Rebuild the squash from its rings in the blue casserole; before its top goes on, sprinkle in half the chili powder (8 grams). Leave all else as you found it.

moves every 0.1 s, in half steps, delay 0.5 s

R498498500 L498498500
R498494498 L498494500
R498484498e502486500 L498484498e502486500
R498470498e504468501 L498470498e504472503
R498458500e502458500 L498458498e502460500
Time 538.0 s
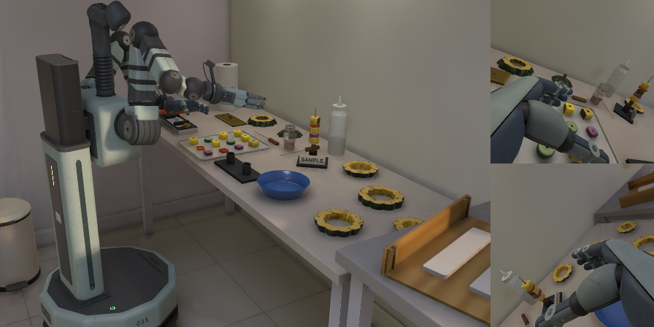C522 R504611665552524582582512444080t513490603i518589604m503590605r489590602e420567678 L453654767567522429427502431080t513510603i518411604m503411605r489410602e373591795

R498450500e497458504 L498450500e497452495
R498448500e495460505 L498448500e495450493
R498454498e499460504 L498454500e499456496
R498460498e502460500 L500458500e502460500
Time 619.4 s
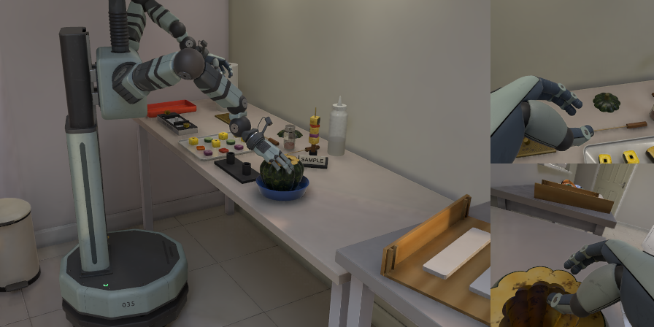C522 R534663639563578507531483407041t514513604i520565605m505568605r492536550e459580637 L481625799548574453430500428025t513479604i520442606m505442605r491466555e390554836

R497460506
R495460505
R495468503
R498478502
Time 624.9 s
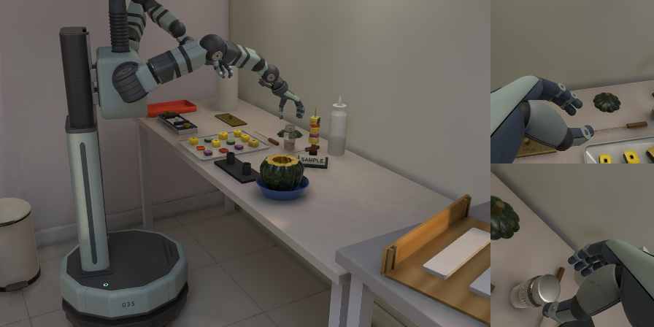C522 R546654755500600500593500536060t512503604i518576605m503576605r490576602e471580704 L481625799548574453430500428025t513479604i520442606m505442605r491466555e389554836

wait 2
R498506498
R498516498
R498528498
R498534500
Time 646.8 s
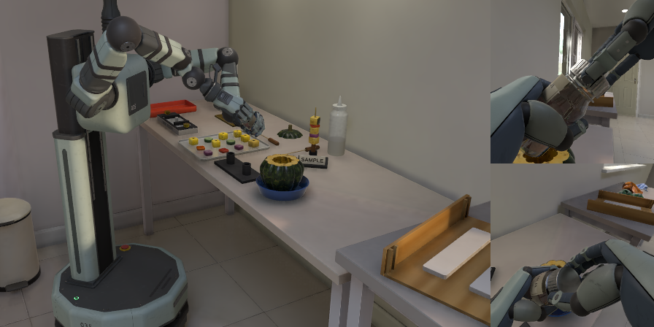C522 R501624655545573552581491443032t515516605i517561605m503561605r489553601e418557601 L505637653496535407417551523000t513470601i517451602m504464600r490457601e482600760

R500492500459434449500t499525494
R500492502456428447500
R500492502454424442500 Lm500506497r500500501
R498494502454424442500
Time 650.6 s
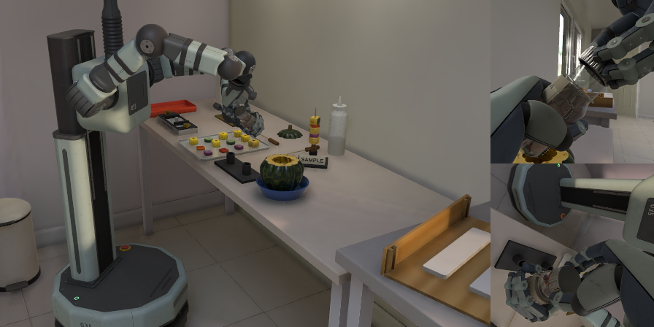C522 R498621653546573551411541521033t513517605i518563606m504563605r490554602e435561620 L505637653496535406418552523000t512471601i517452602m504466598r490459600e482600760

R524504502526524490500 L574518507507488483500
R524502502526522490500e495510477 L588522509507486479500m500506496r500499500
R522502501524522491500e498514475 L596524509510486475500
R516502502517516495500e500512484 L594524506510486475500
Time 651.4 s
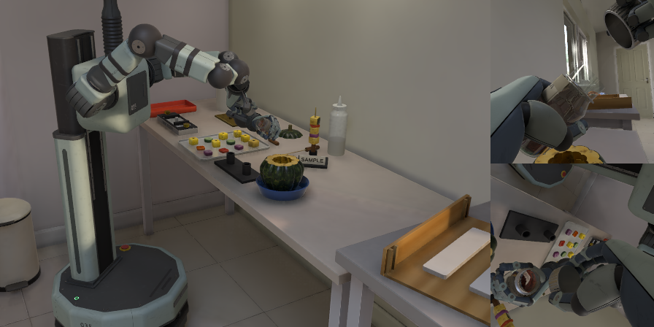C522 R505618651566551555425539553033t513517605i518563606m504563605r489554602e431561612 L525642655511540409425564519000t512471601i518452602m504466599r490457601e483605755

L505500505526498478500
L499500504523498483500
L498498502516500490500
L498498502507500495500
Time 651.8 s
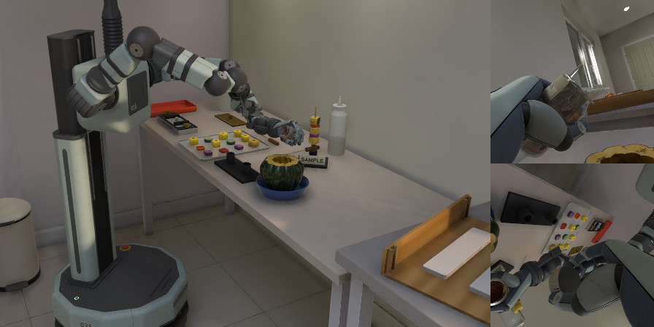C522 R507618651571545554430537561033t513517605i518563606m504563605r489554602e431561611 L541647656525544414435573519000t512471601i518452602m504466599r490458600e484609749

hold
hold
hold
hold
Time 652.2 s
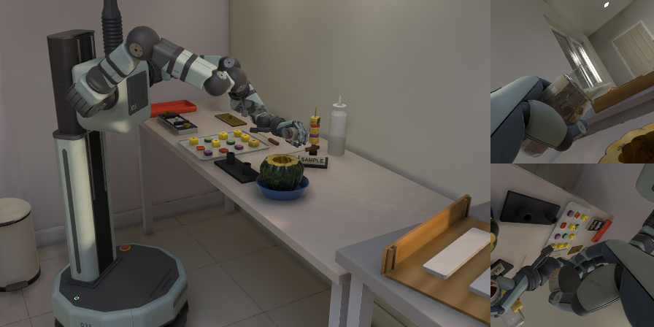C522 R507618651571545554430537561033t513517605i518563606m504563605r489554602e431561611 L544648657535554424447579532000t512471601i518452602m504466599r490459599e484604748

hold
R497498504
Lt502473488m500507495r500500501
hold
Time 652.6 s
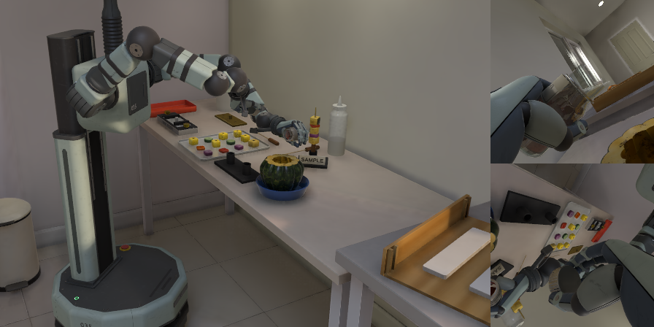C522 R507618651571545554430537561033t513517605i518563606m504563605r489554602e431561611 L544648657535555424448579533000t512471601i518452602m504466599r490459599e484604748

Rt500522494
Lr500499500
hold
L498498500505500497500
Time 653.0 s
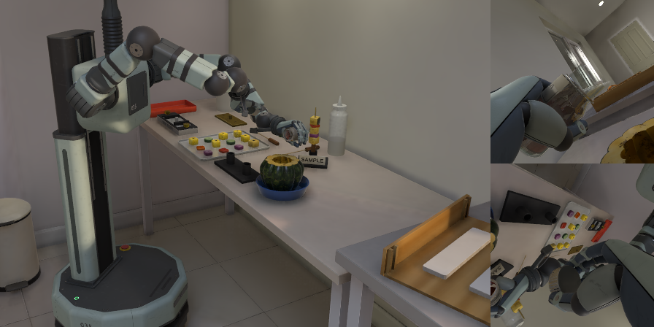C522 R507618652571545554430537561033t513517605i518563606m504563605r489554602e431561611 L544648657535555424448579533000t512471601i518452602m504466599r490458600e484604748

L498498500509500493500i500510497r500503499
L496498499516500486500
L496500499523500481500
L496500499527500480500r500499500e499482492
L496502499529500480500
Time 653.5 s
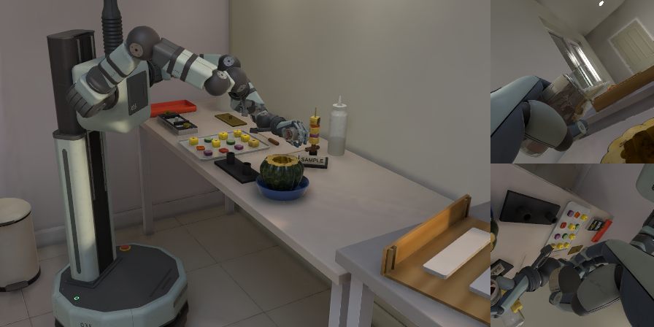C522 R507618652571545554430537561033t512517605i518562606m504563605r489554602e431561611 L544648657536556425449579534000t512471601i518452602m504466599r490457600e484604748

L496500497528500478500
L494500497528500478500r501503499
L492504497527500480500
L495502495528500478500
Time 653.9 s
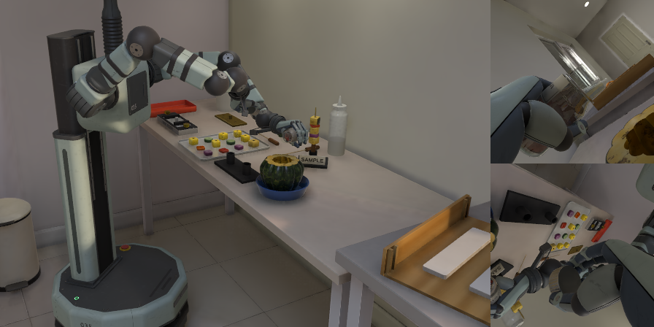C522 R507618652571545554430537561033t512517604i518562606m504563605r489554602e431561611 L545649657542561433457579545000t512471601i518451602m504466598r489459600e484601747

L495502495528500478500t505468484i498515494m500504501r500501500
L492504497525500482500
L494502497518500487500
L498500502511500492500m500506497
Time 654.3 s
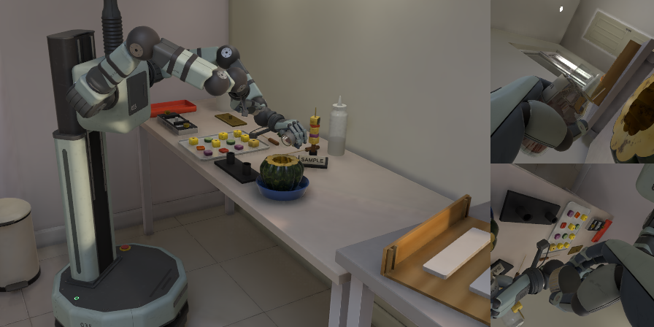C522 R507618652571545554430537561033t512517605i518562606m504563605r489554602e431561611 L544650657553566447470573561000t512471601i518451602m504466598r490458600e483595744

L510488516507500495500
L515480523
L492500497
L470522469
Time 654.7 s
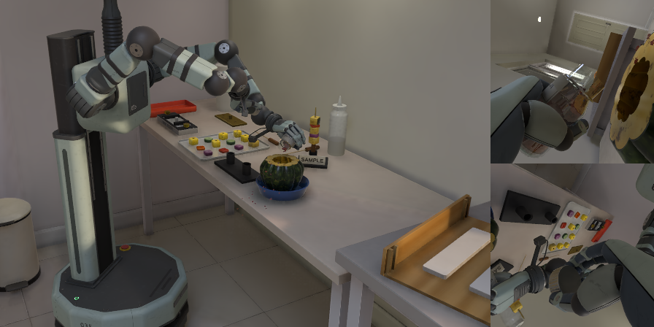C522 R507618651571545554430537561033t512517604i518562606m504563605r489554602e431561611 L544651656563566460481563575000t514471601i515453601m504464602r490459600e482589739

L491504493
L522476528
L505492509
L476520474e505522483
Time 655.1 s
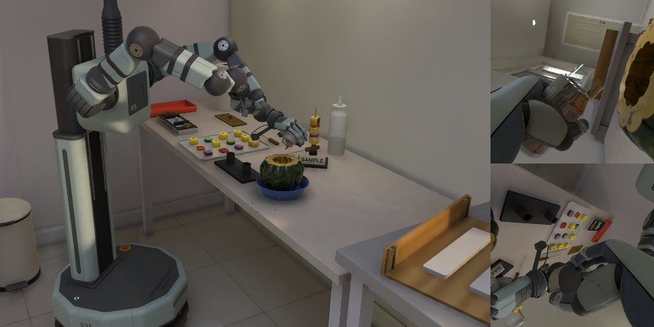C522 R507618652571545554430537561033t512517604i518562606m504563605r489554602e431561611 L545650658565566462482561577000t514471601i515453601m504465602r490459600e481587739

L491504493500500500500
L520476527
L503490509
L473520476
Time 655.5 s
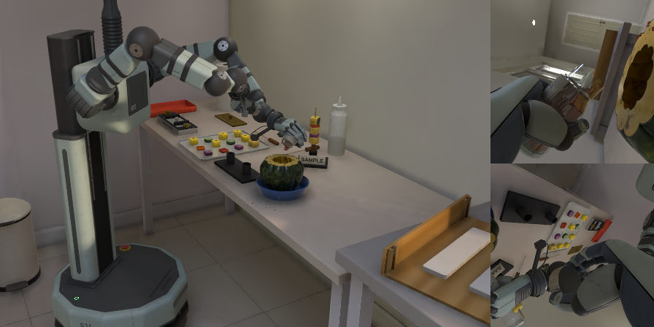C522 R507618652571545554430537561033t512517605i518562606m504563605r489554602e431561611 L545650658565566462482561577000t514471601i515453601m504465602r490459600e481587739

L493504495
L520476527
L503490509
L476520474
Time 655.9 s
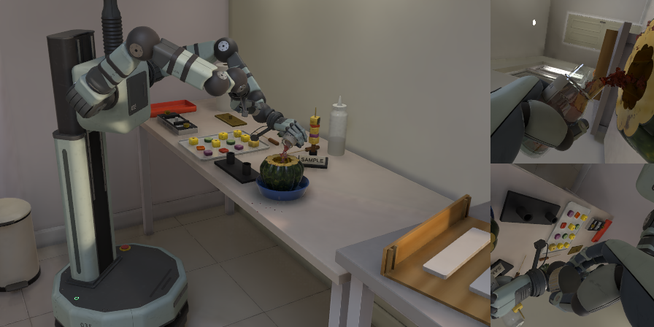C522 R507618651571545554430537561033t512517604i518562606m504563605r489554602e431561611 L546649659565566462482561577000t514471601i515453601m504465602r490459600e481588740

L493504493
L520476527
L503490509
L475520476
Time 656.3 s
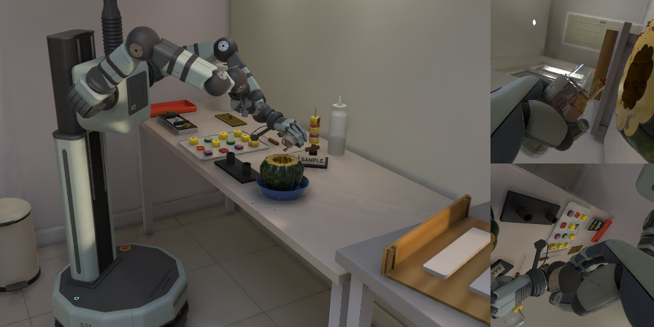C522 R507618652571545554430537561033t512517604i518562606m504563605r489554602e431561611 L545650658565566462482562577000t514471601i515453601m504465602r490459600e481588739

L493504495
L520476527
L503492509e503506509
L476520474
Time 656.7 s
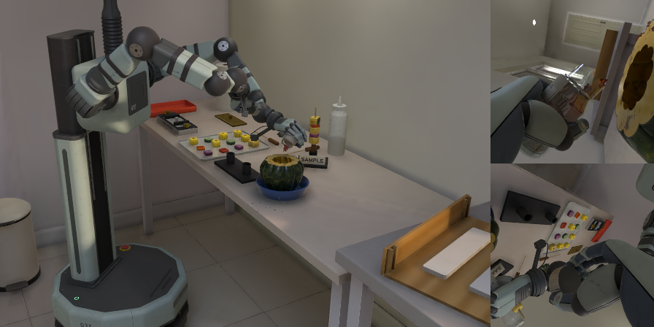C522 R507618652571545554430537561033t512517604i518562606m504563605r489554602e431561611 L545650658565566462482562577000t514471601i515453601m504465602r490459600e481587739

L493504493
L520474527
L502490510
L472522473
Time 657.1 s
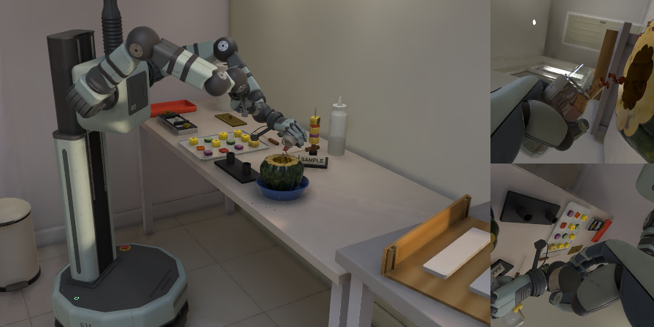C522 R507618652571545554430537561033t512517604i518562606m504563605r489554602e431561611 L545650658565566462482562577000t514471601i515453601m504465602r490459600e481588740

L483512481
L508488511
Rt502522494r500499499 L513482520495500503500
L502490510489500508500
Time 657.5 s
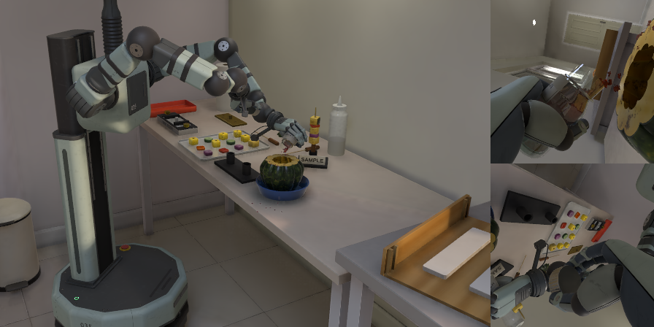C522 R507618651571545554430537561033t512517604i518562606m504563605r489554602e431561611 L546649659565566462482561577000t514471601i515453601m504465602r490459600e481588740

L499496504482500513500
Rr501497499 L500496502477500519500
L500494502475500520500
L500494502473500520500
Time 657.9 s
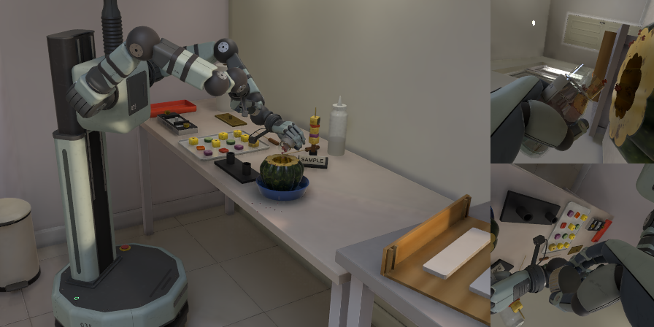C522 R507618651571545554430537561033t512517604i518562606m504563605r489554602e431561611 L544651657565566462482562577000t514471601i515453601m504465602r490459600e481588738

L499494504472500522500
L497496504472500522500
L500494502472500522500
L498494502472500522500
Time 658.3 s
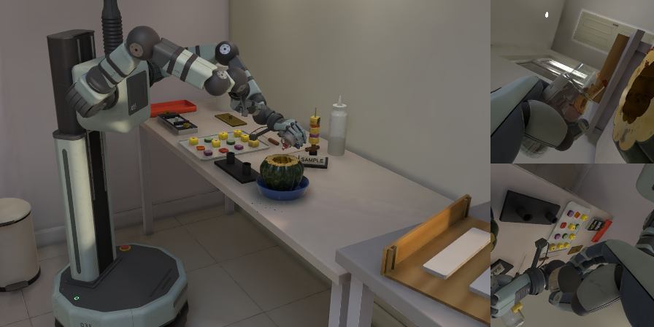C522 R507618651571545554430537561033t513517605i518562606m504563605r490553601e431561611 L544650657555567451473571565000t514471601i515453601m504465602r490459600e483592743

L498496502473500520500
L498496502473500518500
L498496502479500515500
L498496502488500510500
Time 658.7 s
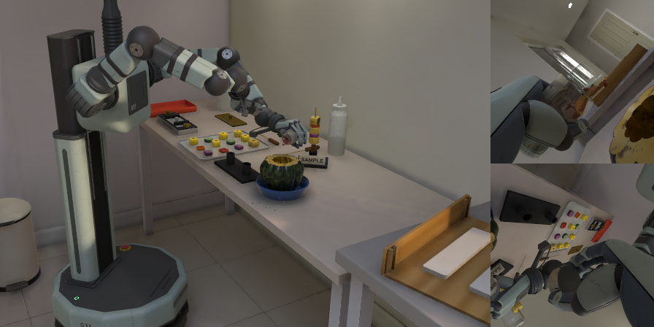C522 R507618652571545554430537561033t513517605i518562606m504563605r490553601e431561611 L544649657544563437460577549000t514471601i515453601m504465602r490459600e483598746

hold
hold
hold
Rt500522494r500499500
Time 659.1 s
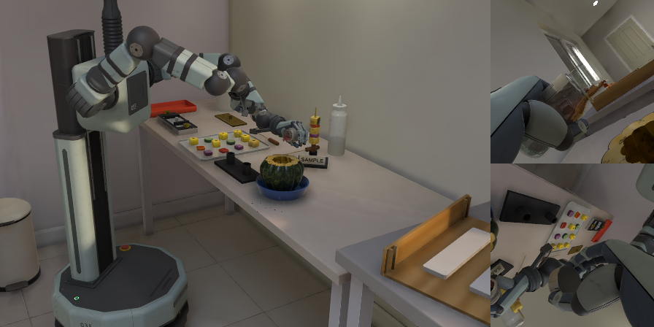C522 R507618652571545554430537561033t513517605i518562606m504563605r490553601e431561611 L544648657536556426450579535000t514471601i515453601m504465602r490459600e484603747

hold
L498498500502500498500
L498498500507500495500e500502500
L498498500514500490500
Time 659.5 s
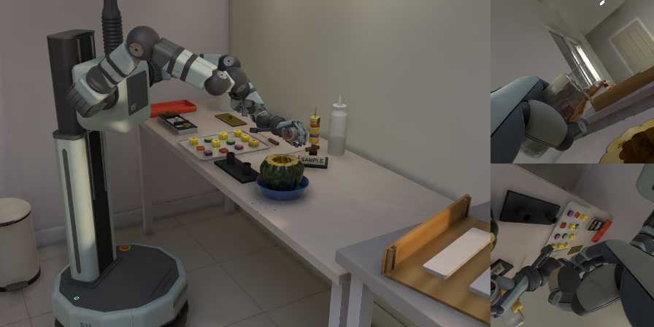C522 R507618652571545554430537561033t513517605i518562606m504563605r490553601e431561611 L544648657535555424447578533000t514471601i515453601m504465602r490459600e484604748

L498500502521500483500
L496500501526502478500
L496500499528502476500
L496502497528500478500
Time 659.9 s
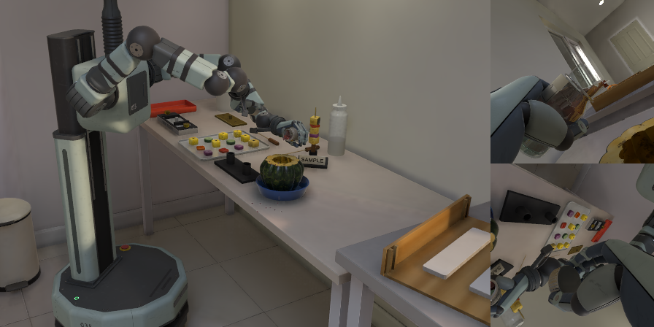C522 R507618651571545554430537561033t513517605i518562606m504563605r490553601e431561611 L544648657535556425448578534000t514471601i515453601m504465602r490459600e484604748

L496502499530500478500
L496502499530500478500
L493502495528500478500
L495502495528500478500
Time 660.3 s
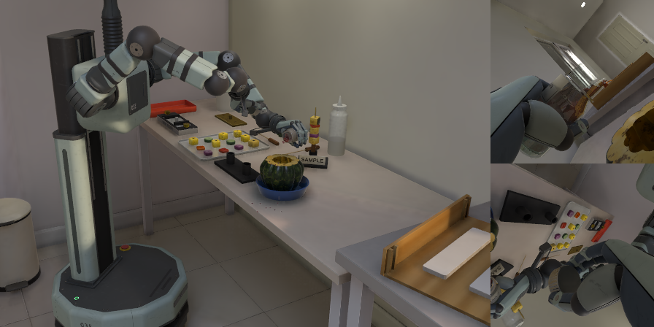C522 R507618652571545554430537561033t513517605i518562606m504563605r490553601e431561611 L544649657544563436461578549000t514471601i515453601m504465602r490459600e484599746

L495502495528500478500
L494504497525500482500
L494502499518500487500
Rt499522494 L501492508509500493500
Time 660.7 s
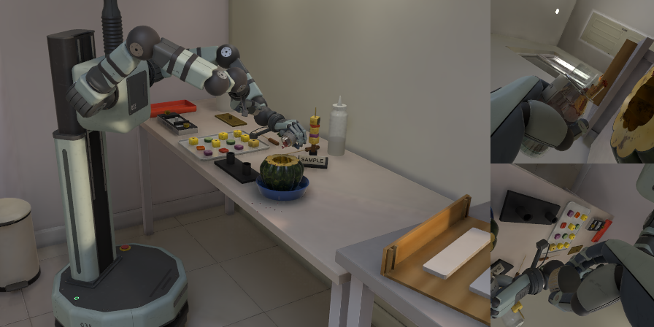C522 R507618652571545554430537561033t513517605i518562606m504563605r490553601e431561611 L544650657555567450474571565000t514471601i515453601m504465602r490459600e483593743

L514482524
L508490513
L480516475
L478518474e505522483
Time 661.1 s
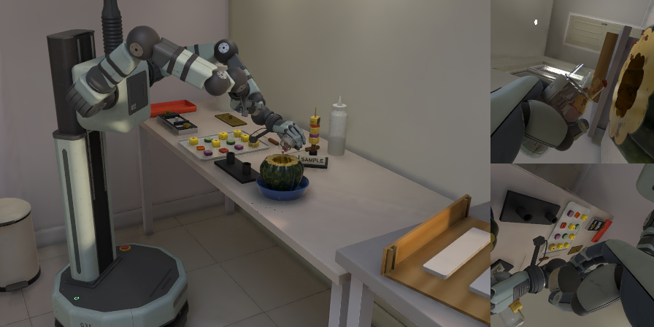C522 R507618651571545554430537561033t513517605i518562606m504563605r490553601e431561611 L544651656565566462483561577000t514471601i515453601m504465602r490459600e481588738

L510484516e502502516
L514478524
L484508487
L479516479
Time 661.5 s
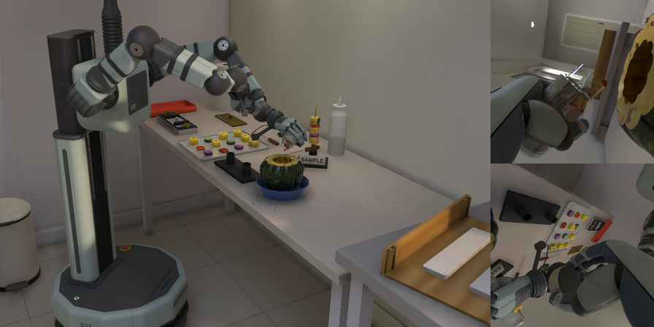C522 R507618652571545554430537561033t512517604i518562606m504563605r490553601e431561611 L545650658565566463483560578000t514471601i515453601m504465602r490459600e481587740

L512486514500500498500
L517480523
L484510487
L474520474
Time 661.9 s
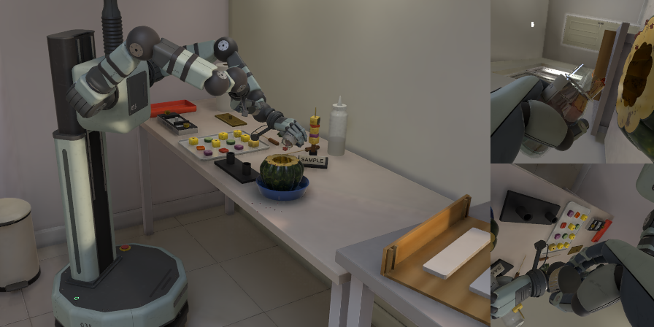C522 R507618652571545554430537561033t512517604i518562606m504563605r490553601e431561611 L544651657565566463483560578000t514471601i515453601m504465602r490459600e481588739

L496498497
L511484518498500502500
L510488516493500505500
L503494509486500510500
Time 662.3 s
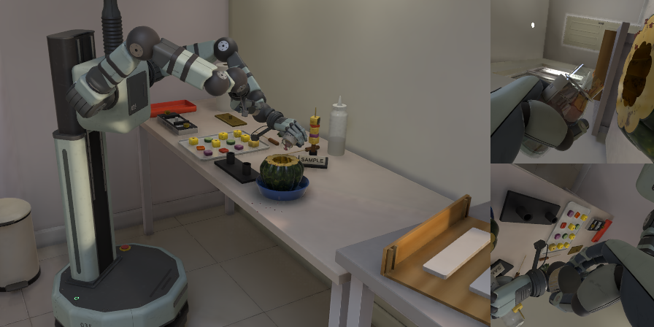C522 R507618652571545554430537561033t512517604i518562606m504563605r490553601e431561611 L544651657566565463484561578000t514471601i515453601m504465602r490459600e481588738

Rt501522494 L498496502479500517500
L498494502475500520500
L499494504472500522500
L499494504472500522500
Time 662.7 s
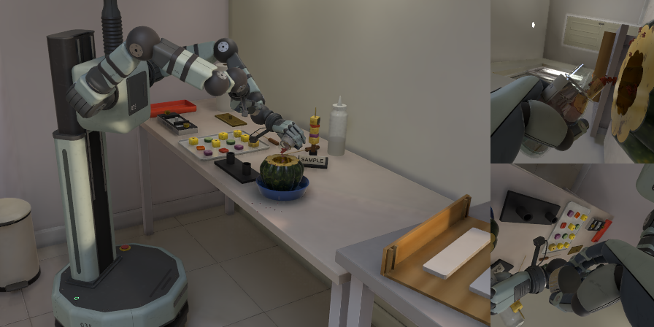C522 R507618651571545554430537561033t512517604i518562606m504563605r490553601e431561611 L545650657565566461483562577000t514471601i515453601m504465602r490459600e482588739

L500494502472500522500
L500494502472500522500
L498494502470500522500
L498494502473500520500
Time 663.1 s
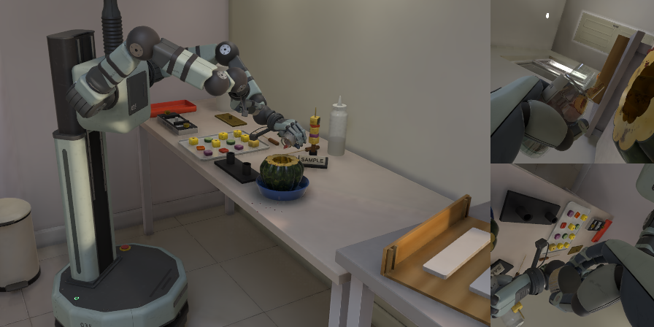C522 R507618651571545554430537561033t512517604i518562606m504563605r490553601e431561611 L544650657556567451475570566000t514471601i515453601m504465602r490459600e482591742

L500494502473500520500
L498494502477502517500
L498496502484500512500
L498496500491500507500
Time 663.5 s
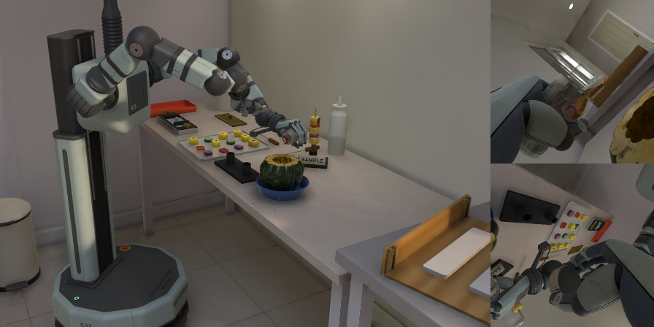C522 R507618651571545554430537561033t512517604i518562606m504563605r490553601e431561611 L545649657545563437461577550000t514471601i515453601m504465602r490459600e483597745

hold
Rt502522494m500492498 L498498502
hold
hold
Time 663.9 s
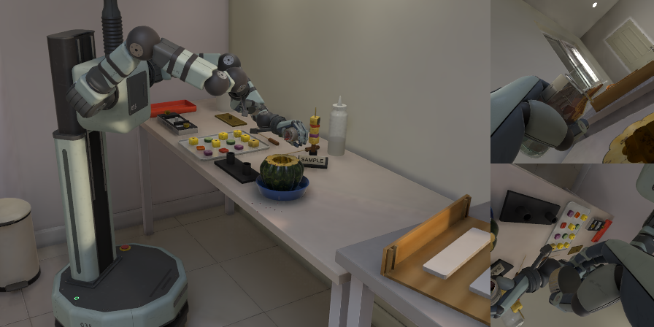C522 R507618652571545554430537561033t512517604i518562606m504563605r490553601e431561611 L544648657536556425450579535000t514471601i515453601m504465602r490459600e484604748

hold
L486494500497500506500e499506508
L472490500494502511500
L452482499489506517500
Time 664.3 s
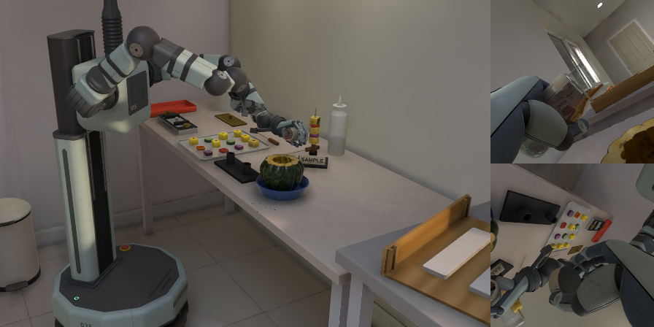C522 R507618652571545554430537561033t513517605i518562606m503563605r490553601e431561611 L544648657535555424449579534000t514471601i515453601m504465602r490459600e484604748

L436478496484508524500
L426476495482510528500
R496500499 L422476496481510529500
R492500501496498499500 L422476496483510530500
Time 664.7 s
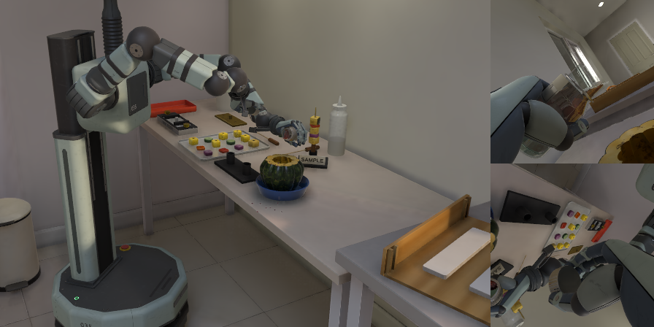C522 R507618651571545554430537561033t513517605i518562606m503563605r490553601e431562611 L542647657532555423446577533000t514471601i515453601m504465602r490459600e484604750

R484498502490494498500 L422478496483510530500
R471498502482490499500 L426478497482508528500
R461498502476486500500 L430480495484508526500
R455498503471484502500 L446484496489508519500
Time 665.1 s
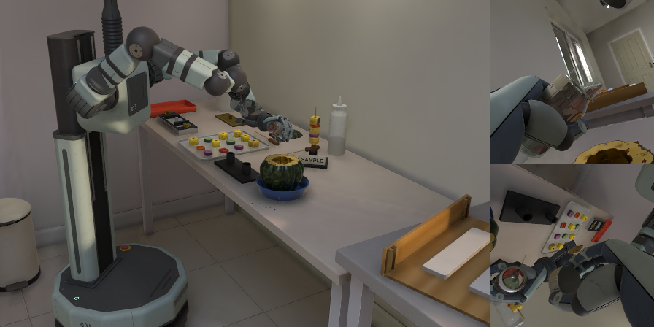C522 R507618652571545554430537561033t513517605i518562606m503563605r490553601e431562611 L528643656518550415435571528000t514471601i515453601m504465602r490459600e483601754

R455498501471484502500 L466490499492506513500
R462498500474486500500 L484496500
R467500503478488499500
R482510509484494498500 L498498500500500500500
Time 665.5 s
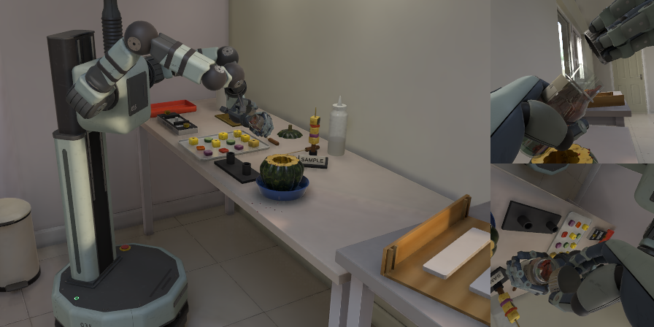C522 R502618652567552553426544551033t513517605i518562606m503563605r490553601e428556616 L509638655501539408421556524000t514471601i515453601m504465602r490459600e481599760

R496518514490498497500
R504518513496500497500
R506514511500502498500
R509508505
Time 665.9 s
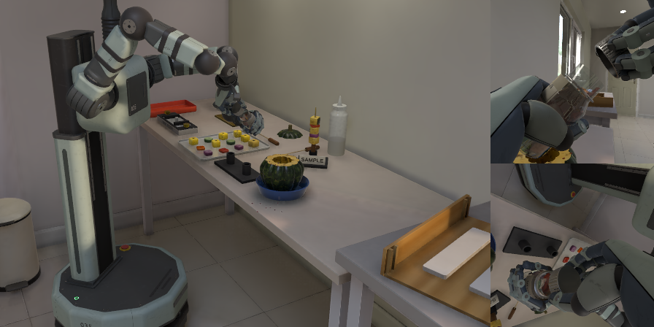C522 R494618652562561549422552535033t513517605i518562606m503563605r490553601e425550624 L505636654496536407418553523000t514471601i515453601m504465602r490459600e481599761

R510498502
R509494497
R509494495
R509494497
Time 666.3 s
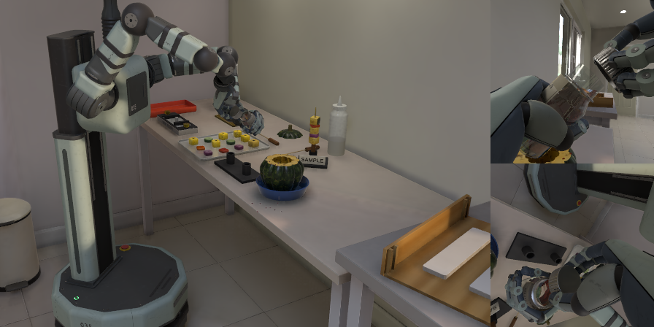C522 R494622655563562546423555531033t513517605i518562606m503563605r490553601e425549632 L505636654496536407418552523000t514471601i515453601m504465602r490459600e481599761

R508494501
R505494505499496506500t500522494m501492498
R503494507498492512500
R503494507500488516500 L496500499
